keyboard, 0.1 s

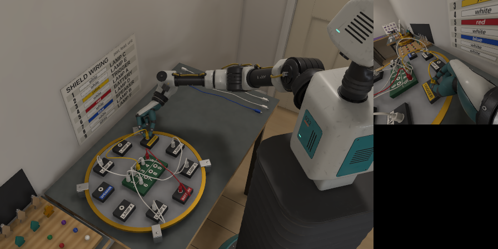R -160 1062 960, 10 64 -76, -99 -4 -16, 0, tips 17 38 124, 16 58 125, 6 45 62, -10 43 56, -22 42 51. Base. Camera 1142, 0 72 69, 100 0 0

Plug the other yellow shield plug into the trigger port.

> d1 s1
